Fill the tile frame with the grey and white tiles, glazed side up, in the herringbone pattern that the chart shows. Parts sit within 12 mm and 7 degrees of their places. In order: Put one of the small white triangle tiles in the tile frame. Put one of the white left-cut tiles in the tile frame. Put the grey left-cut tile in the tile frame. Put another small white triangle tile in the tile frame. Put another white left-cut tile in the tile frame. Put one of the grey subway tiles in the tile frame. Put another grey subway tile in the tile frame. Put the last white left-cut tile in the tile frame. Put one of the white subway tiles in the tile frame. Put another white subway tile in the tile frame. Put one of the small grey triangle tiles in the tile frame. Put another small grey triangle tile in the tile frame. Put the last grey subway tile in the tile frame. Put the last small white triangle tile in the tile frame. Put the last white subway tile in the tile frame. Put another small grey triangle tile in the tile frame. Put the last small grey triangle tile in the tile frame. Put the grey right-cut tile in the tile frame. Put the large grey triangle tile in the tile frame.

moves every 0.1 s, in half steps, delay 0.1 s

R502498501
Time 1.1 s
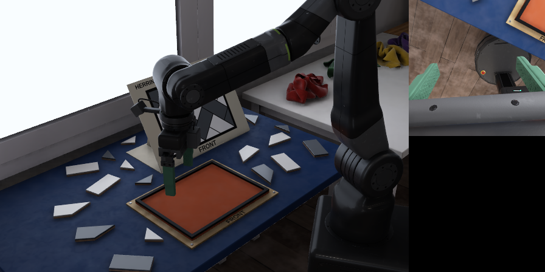C528 R483656485500600500527500596110e566560500

B501499496
B504498485
B509496471
B513494457
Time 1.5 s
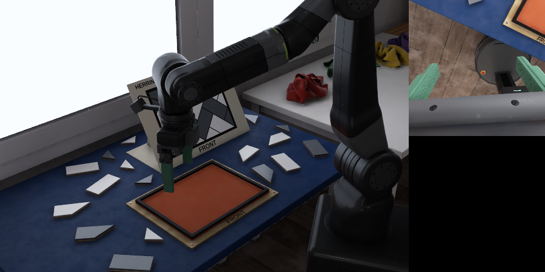C528 R482656489500600500530500595110e565560502

B516492446
B519491437
B521490431
B521489429
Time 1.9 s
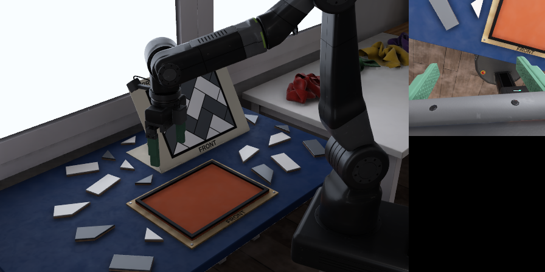C528 R474656517500600500546500589110e560560513

B520489429
B519490433
B518491440
B515492449
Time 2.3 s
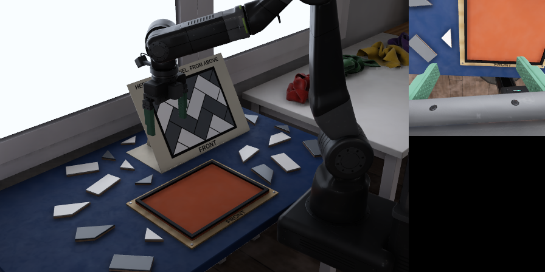C528 R472656552500600500564500577110e555560530

B512494460
B508497474
B503499489
hold
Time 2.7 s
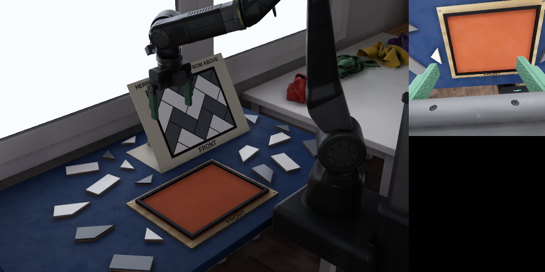C528 R474656569500600500572500570110e554560541

hold
hold
hold
R492502509502506501500
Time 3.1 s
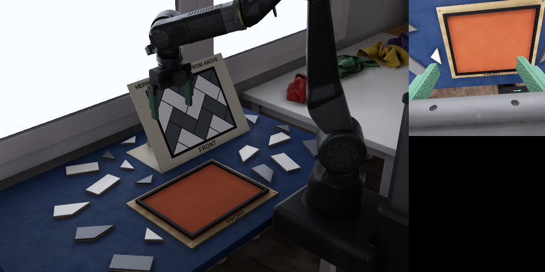C528 R474656569500600500571500570110e554560541

R478508521505516503500
R457516541507530507500
R437524561512544511500
R424530576516556508500
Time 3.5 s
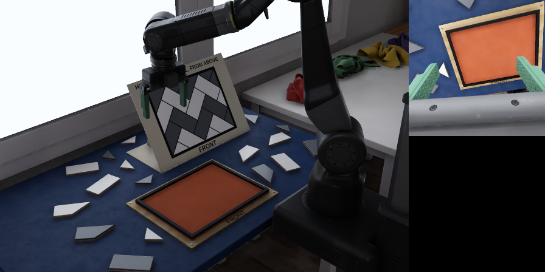C528 R467659575497600505582500557110e549561542

R414534584519562508500
R410534589522566507500
R412534590523566506500
R412534590525566502500
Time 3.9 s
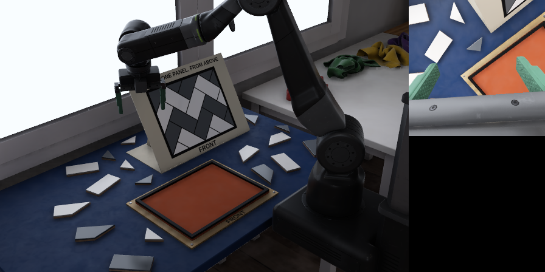C528 R448666594498598520599499513110e530570548

R416534588524564500500
R426530578521558497500
R438524567518550498500
R459516547514536497500
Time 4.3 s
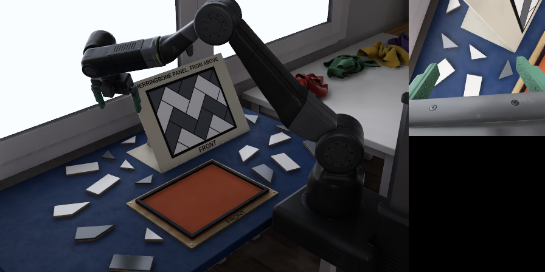C528 R430674612513593533594499467110e506589556

R478510529508522498500
R491502513
hold
hold
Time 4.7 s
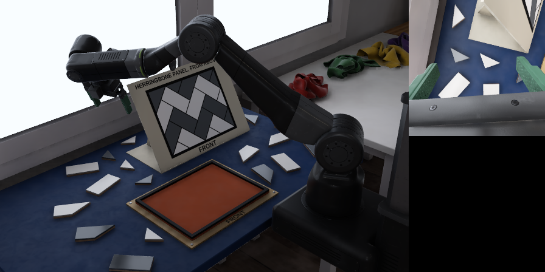C528 R425676617519591536589500454110e496602559

R503498499500500500500
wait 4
R504498501
R504496501
R504496501
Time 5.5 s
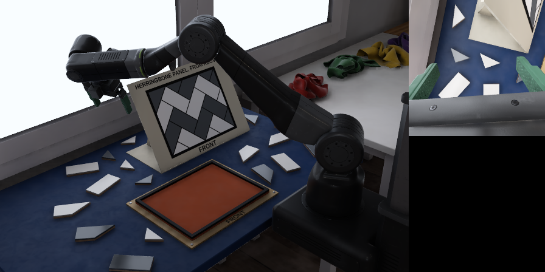C528 R425676617519591536589500454110e496602559

hold
hold
R497512493496490502463
R490530486492478504500
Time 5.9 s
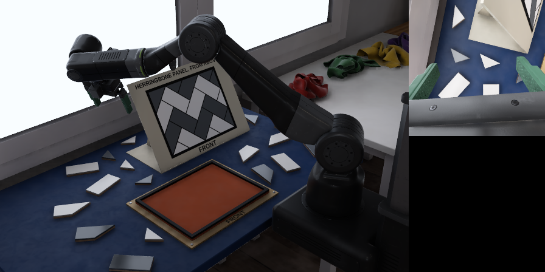C528 R425676617518592536589500455110e496602559

R478560475485458504500
R473588465477440506500
R488612465468424505500
R507620471466416501500
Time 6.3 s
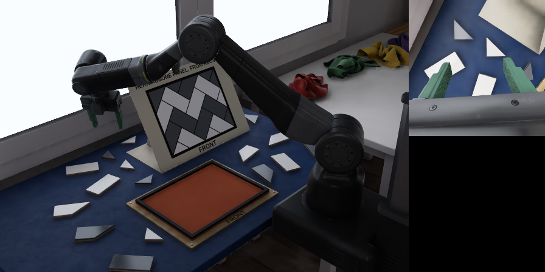C528 R420692611504596526599499490073e496602559

R528614490466420496500
R539598507471430493500
R533568513480450494500
R523540506488470497500
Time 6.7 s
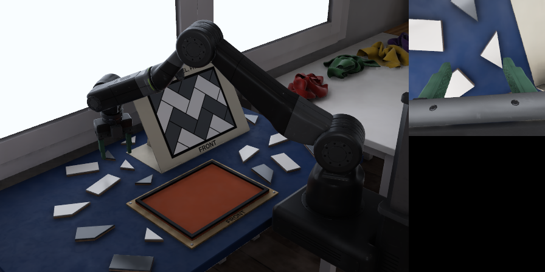C528 R426715610499600504589499545073e495607566

R513516502494486498500
hold
hold
hold
R502510501
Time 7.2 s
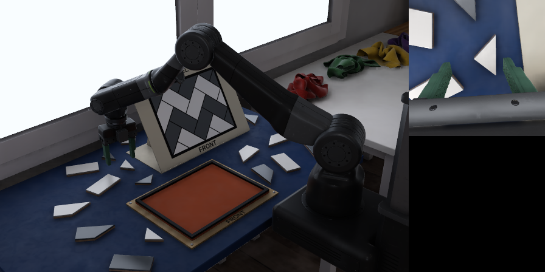C528 R428719611500600500585500553073e494610569

R503522502
R503528502
R503524502
R502516501
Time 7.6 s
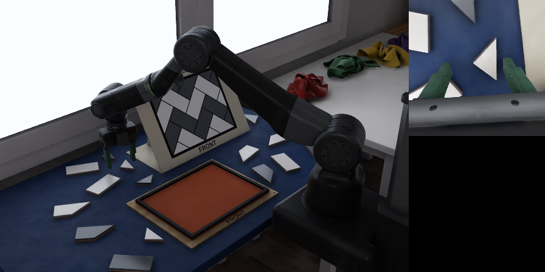C528 R428723611500600500585500553073e493613570

R503506499
hold
hold
R503498499500500500460
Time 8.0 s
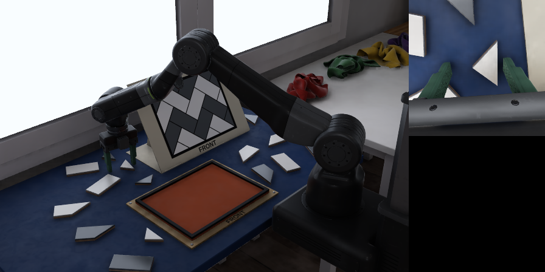C528 R428726611500600500585500553073e492614570

R502498501500500500460
R502498501500500500460
hold
R503498499500500500478
hold
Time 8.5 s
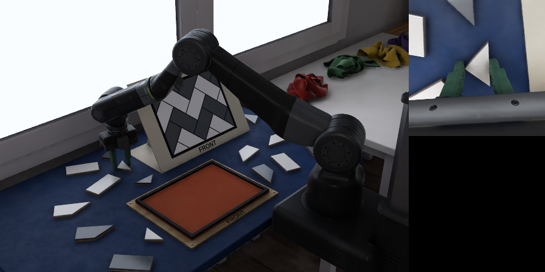C528 R428726611500600500585500553035e492614570

hold
R503498499502500501494
hold
hold
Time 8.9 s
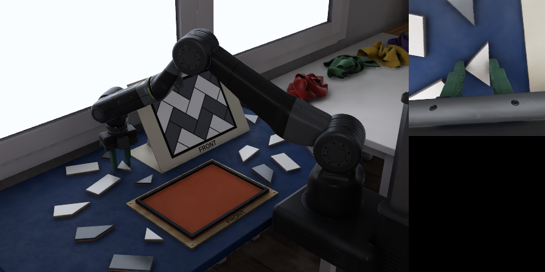C528 R428726611500600500585500553034e492614570

hold
R503490499
R503478495
R511462481500506500500
R523452462500516500500
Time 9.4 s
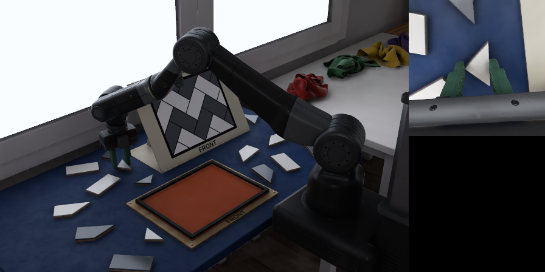C528 R428724611500600500585500553034e493612569

R539456435500528500500
R552470412498538499500
R561484399498544499500
R568494394500548500500
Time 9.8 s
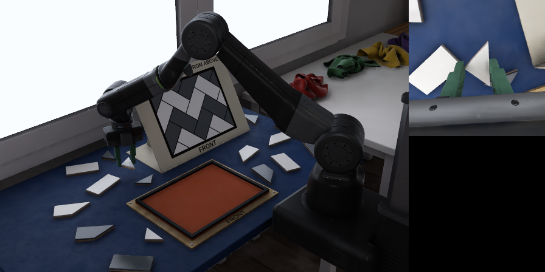C528 R435716597500600500594500535034e499599561

R572498394500550500500
R575498396500548500500
R579498399498548499500
R582498401497550501500
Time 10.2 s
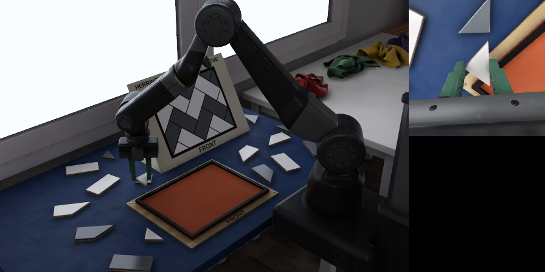C528 R450715574500600501600500499034e507587548

R584500402500550500500
R587502404500548500500
R589506405498548499500
R590510411498548499500
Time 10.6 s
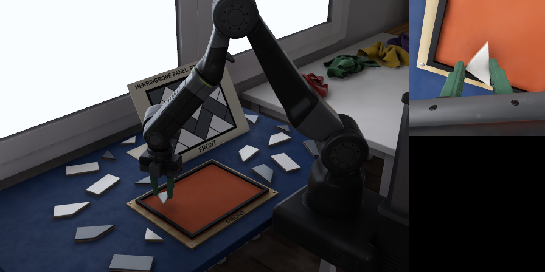C528 R468716552500600501593500462034e516579536

R583512421500544500500
R574510434500538500500
R552508456497528501500
R531504475497516501500
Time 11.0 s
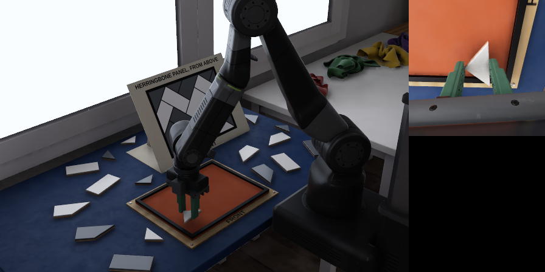C528 R486718534500600501575500434034e522575525

R515502488498508499500
hold
R502500501500500500500
hold
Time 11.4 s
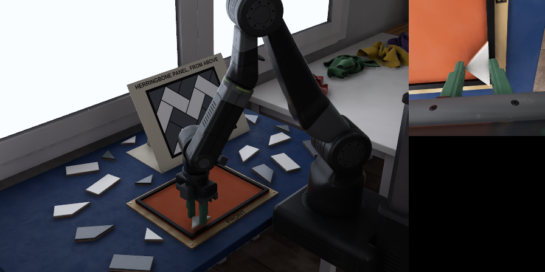C528 R490719531500600500570500428034e524574523

hold
R501502503
R501508503
R502510501
R502510501
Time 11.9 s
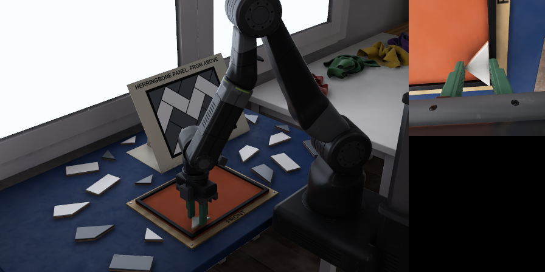C528 R490720531500600500570500429034e523575523

R504508501
R503508499
hold
R502502501500500500510
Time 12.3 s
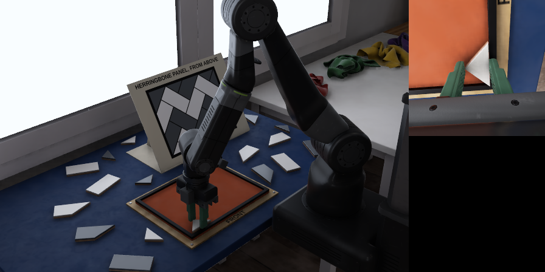C528 R491722531500600500570500429034e521576522

R502500501500500500508
hold
hold
hold
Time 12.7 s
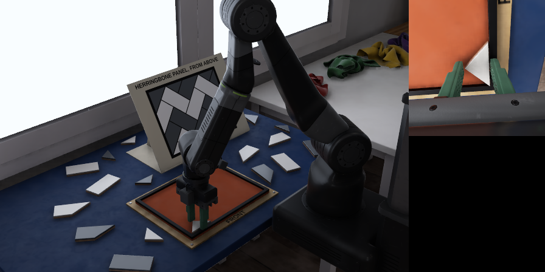C528 R490722531500600500570500429044e520577522

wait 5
R502500501
hold
hold
hold
R502494501
R504488505500500500522
R510480521
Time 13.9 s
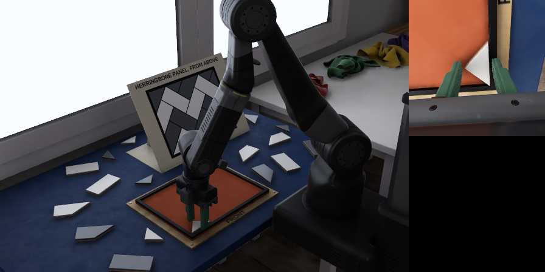C528 R490722531500600500570500429042e521576522

R516474540500498500500
R525476566500496500500
R535484587500496500500
R541492603500496500500
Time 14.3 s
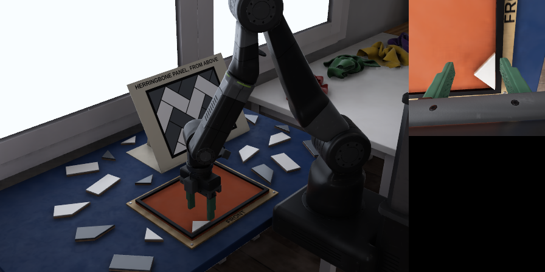C528 R494717540500600500571500430064e525572528

R546498611500494500500
R546500614502494501500
R547500612502496501500
R547500612503496499500
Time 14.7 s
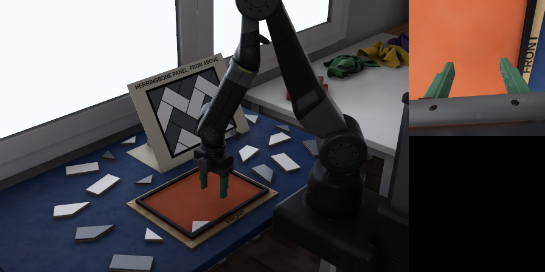C528 R503717563500600499574500432064e528571544

R546500614501494498500
R544500612501494498500
R544500612503494499500
R546500614
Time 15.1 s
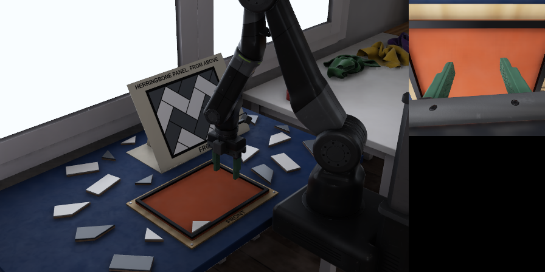C528 R513717587500600499576499435064e532571561

R546502614502496501500
R546506614500494500500
R546508611501494498500
R541508600
